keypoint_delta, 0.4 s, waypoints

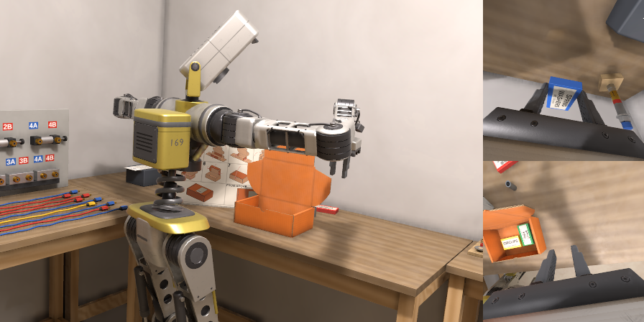R 330 298 1631, 5 98 21, 83 8 -56, 30. L -224 383 2378, 23 90 38, -82 -3 57, 56. Base. Camera 538, 1 17 99, 100 -7 0

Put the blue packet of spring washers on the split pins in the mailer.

R500500500 L556397410515506486505498486 B500500500
